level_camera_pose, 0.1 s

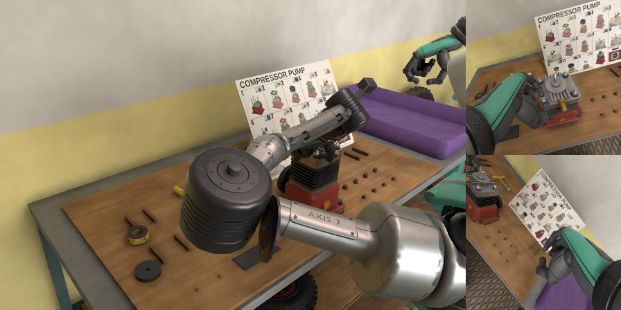R 500 293 976, -1 100 0, -87 -1 49, 5, tips 17 32 106, 18 62 108, 7 43 74, -10 40 66, -21 39 59. L 190 398 765, 29 90 32, 72 2 -70, 7, tips 20 -31 106, 19 -61 108, 7 -45 63, -10 -43 56, -22 -42 51. Base. Camera 578, 0 46 89, 100 -1 0
R625573494499600500413499549005t500500500i500500500m500500500r500500500l500500500 L547600441529590532572502430007t500500500i500500500m500500500r500500500l500500500 B500500500

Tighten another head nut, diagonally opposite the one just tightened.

R625573494499600500413499549006l499500500 L547598441529590532572502430008t497502501r500501501
